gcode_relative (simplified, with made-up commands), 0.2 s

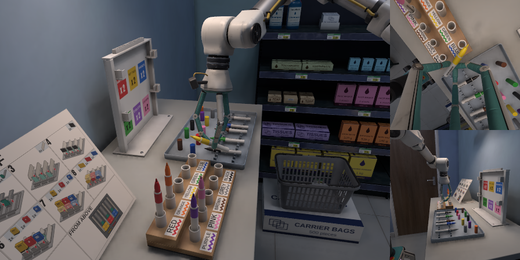R 574 -85 93, 3 21 -98, 42 -89 -18, 8, tips 0 -18 199, 5 4 198, -5 4 198. Base. Camera 450 578 487, 22 -86 -46, -97 -24 -3

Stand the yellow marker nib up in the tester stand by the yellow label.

G91 G1 X6.8 Y14.7 Z5.5 A4.7 B-4.3 C5.3 S0.0
